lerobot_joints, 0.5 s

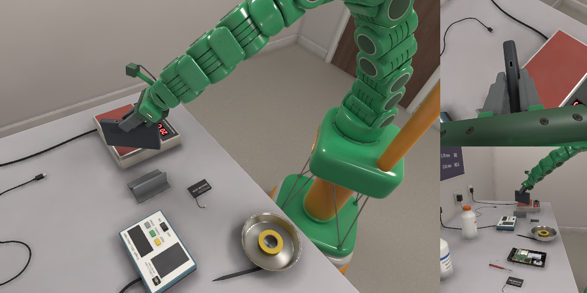R joints -51 11 8 23 -71 9 -105, 677 494 179, 66 25 -71, 35 -94 0, 20. Camera 279 916 707, 20 -64 -74, -92 -39 8
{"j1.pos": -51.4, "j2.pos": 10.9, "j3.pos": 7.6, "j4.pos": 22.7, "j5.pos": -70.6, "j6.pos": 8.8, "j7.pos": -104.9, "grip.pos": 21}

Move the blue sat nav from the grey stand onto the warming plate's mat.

{"j1.pos": -53.3, "j2.pos": 12.8, "j3.pos": 6.9, "j4.pos": 19.9, "j5.pos": -65.5, "j6.pos": 14.5, "j7.pos": -94.4, "grip.pos": 11}
